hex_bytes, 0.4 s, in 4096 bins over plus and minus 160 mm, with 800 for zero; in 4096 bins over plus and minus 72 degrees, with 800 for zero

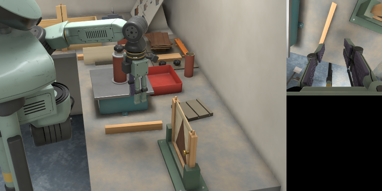R -27 703 1157, 0 100 -1, 50 -1 -86, 45. Base. Camera 889, 0 52 85, 100 0 0

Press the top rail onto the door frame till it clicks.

847656C0080E7FBA159FD800800800
